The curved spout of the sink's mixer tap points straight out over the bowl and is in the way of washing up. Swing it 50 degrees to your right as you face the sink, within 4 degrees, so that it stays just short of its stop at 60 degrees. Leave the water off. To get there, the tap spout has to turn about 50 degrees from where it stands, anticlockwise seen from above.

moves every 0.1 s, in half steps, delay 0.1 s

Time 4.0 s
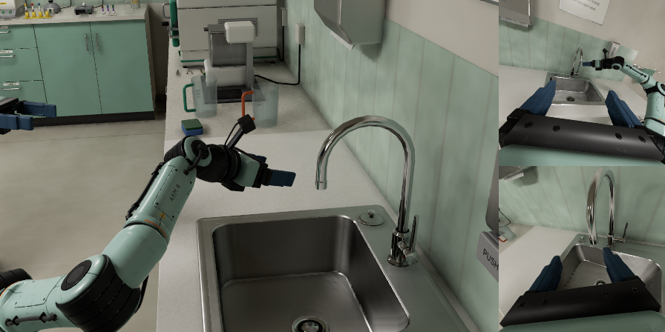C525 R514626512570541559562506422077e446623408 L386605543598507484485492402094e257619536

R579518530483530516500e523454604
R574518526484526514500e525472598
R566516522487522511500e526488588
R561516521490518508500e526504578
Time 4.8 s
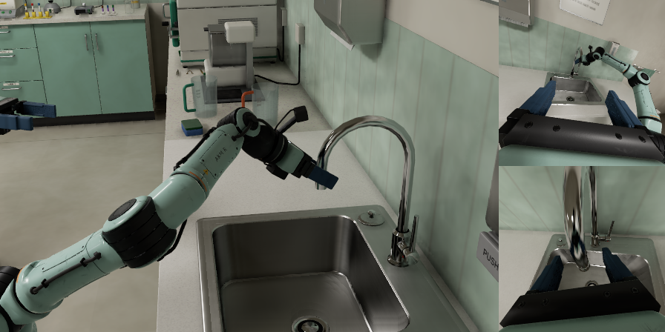C525 R537633521574559532540501408074e455616439 L386605543598507484485492402094e257619536

R519506507
hold
hold
hold
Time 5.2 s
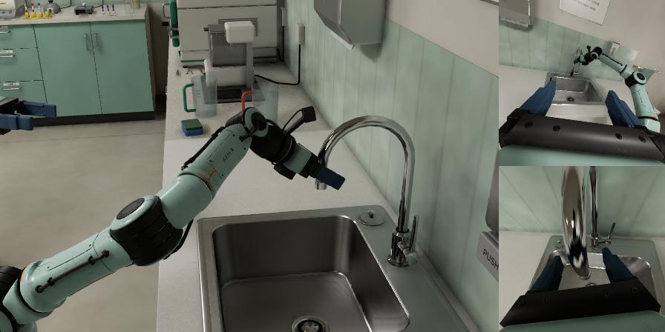C525 R540634522574559531539500408074e457618443 L386605543598507484485492402094e257619536

R500500500500502500460
R500500500500502500460
R500500500500500500470
hold
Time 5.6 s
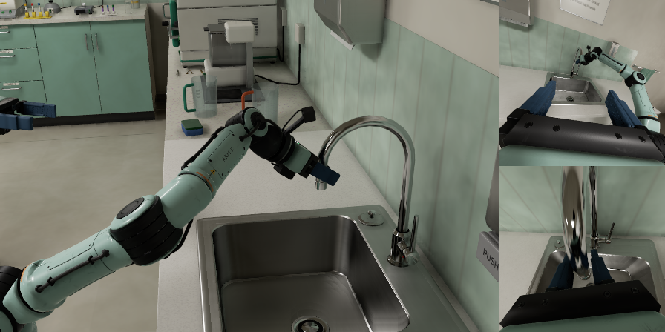C525 R540634522574559531538500408027e457618443 L386605543598507484485492402094e257619536

hold
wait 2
R502500494
R503500482
R505500468
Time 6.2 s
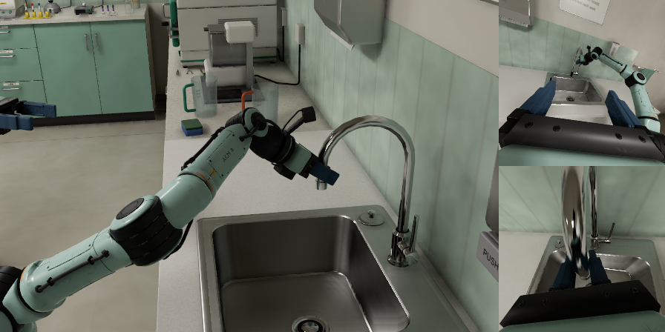C525 R540634522574559532539500408028e457618443 L386605543598507484485492402094e257619536

R509500453
R515500446
R521500439
R525500438
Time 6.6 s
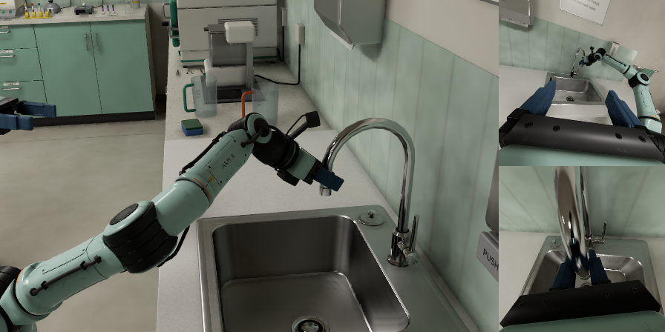C525 R542634514574559532539500408028e456618437 L386605543598507484485492402094e257619536

R528500437
R532500438
R535500441
R540500445
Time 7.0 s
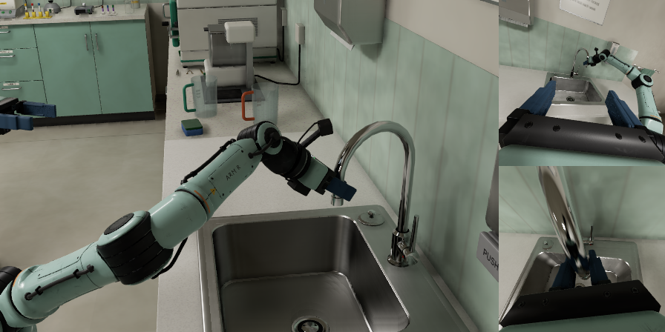C525 R546634504574559532539500408027e455619431 L386605543598507484485492402094e257619536

R543500448
R544500452
R543500458
R539500465
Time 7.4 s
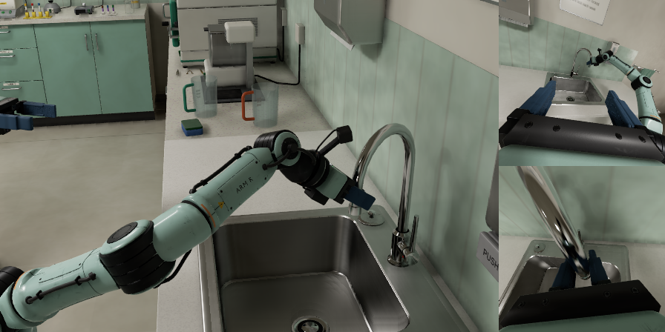C525 R554634493574559532539500408028e456621429 L386605543598507484485492402094e257619536

R535500470
R529500477
R521500483
R513500489
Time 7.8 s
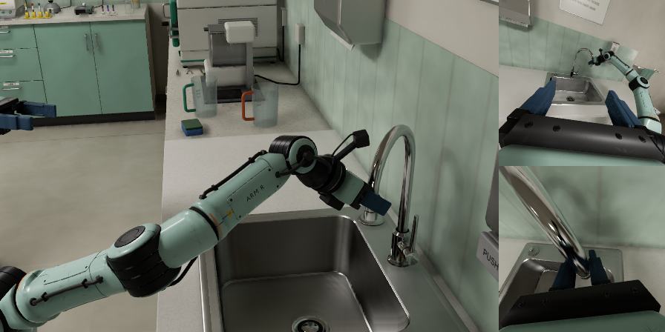C525 R560634488574559532539500408028e458624431 L386605543598507484485492402094e257619536

hold
hold
R501500498500502500532
hold
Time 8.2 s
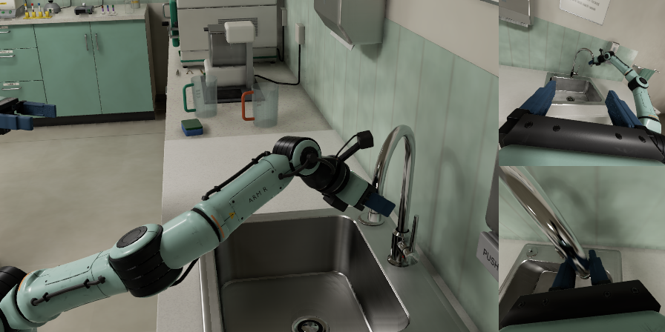C525 R561634488574559531539500408028e458625432 L386605543598507484485492402094e257619536

R500500500
hold
R499500502500500500520
R490494497
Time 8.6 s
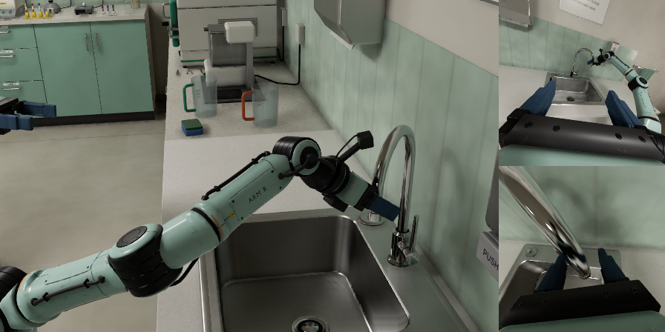C525 R562634487575559531538500408074e458625432 L386605543598507484485492402094e257619536

R475488491e488492474
R451474480
R429464470
R413456464
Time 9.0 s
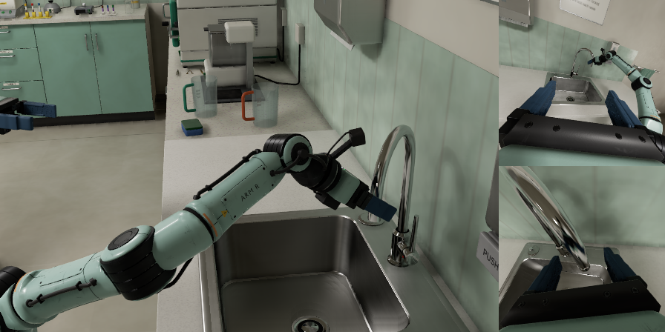C525 R558632486575559531538500408080e456623428 L386605543598507484485492402094e257619536

R403452459
R405454461e437466435
R414458466
R429466472
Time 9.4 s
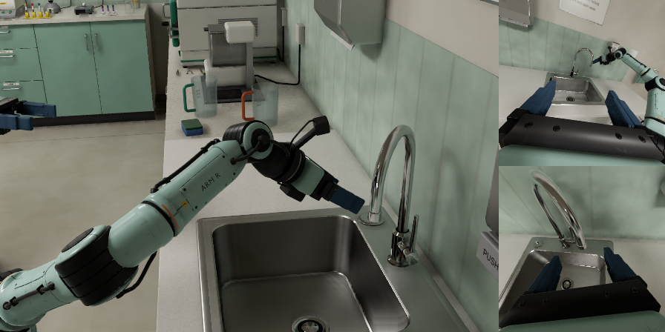C525 R540623478575559531538500408080e445615415 L386605543598507484485492402094e257619536

R446474477
R466482487
hold
R494498498
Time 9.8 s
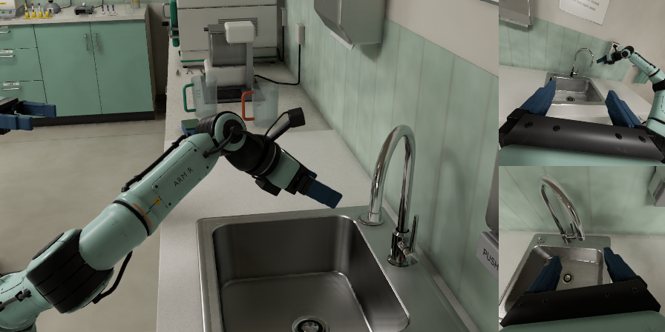C525 R531618474575559531538500408080e438613408 L386605543598507484485492402094e257619536

hold
hold
hold
hold
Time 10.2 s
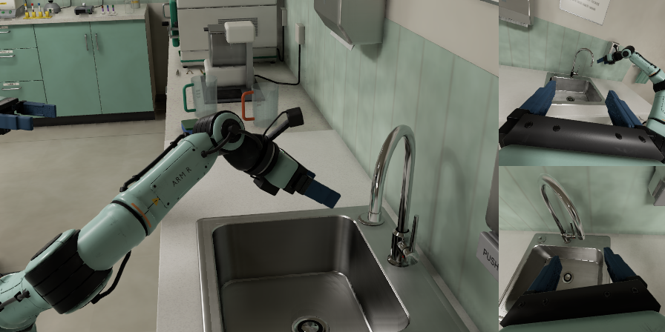C525 R530618474575559531538500408080e437613408 L386605543598507484485492402094e257619536

hold
hold
hold
hold
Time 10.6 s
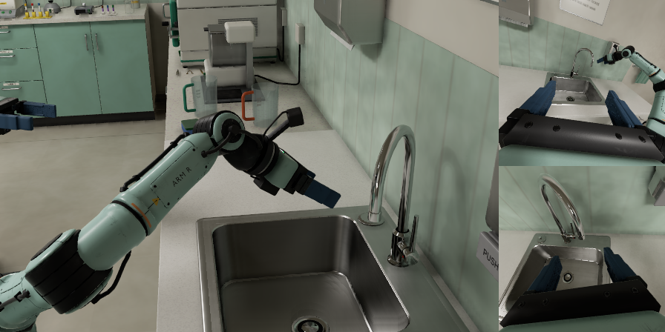C525 R530618474574559531538500408080e437613408 L386605543598507484485492402094e257619536

hold
hold
hold
hold
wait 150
done
